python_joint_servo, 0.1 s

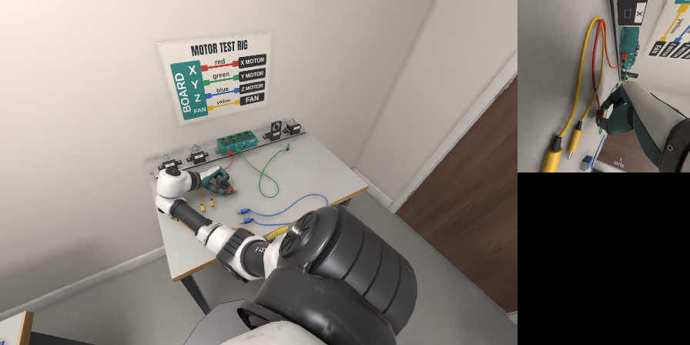R joints 27 9 64 -51 -104 35, 400 -452 20, -71 -34 -62, 43 -90 0, 1, tips 15 34 124, 17 56 125, 6 44 64, -10 41 57, -22 41 52. Torso joints 349. Base. Head -58 45. Camera 52 -73 632, 35 -60 -72, -85 -53 3
arm.servo_j([0.468, 0.165, 1.118, -0.883, -1.812, 0.604])
arm.gripper.move(0.001)
arm.move_thumb(0.015, 0.034, 0.124)
arm.move_index(0.017, 0.056, 0.125)
arm.move_middle(0.006, 0.044, 0.064)
arm.move_ring(-0.010, 0.041, 0.057)
arm.move_little(-0.022, 0.041, 0.052)
torso.move(0.349)
base.move(0.000, 0.000, 0.000)
head.move(-1.011, 0.777)

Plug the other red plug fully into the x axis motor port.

arm.servo_j([0.459, 0.170, 1.192, -0.892, -1.854, 0.550])
arm.gripper.move(0.000)
arm.move_thumb(0.017, 0.049, 0.119)
arm.move_index(0.019, 0.042, 0.120)
arm.move_middle(0.006, 0.045, 0.063)
arm.move_little(-0.021, 0.041, 0.051)
head.move(-1.010, 0.777)
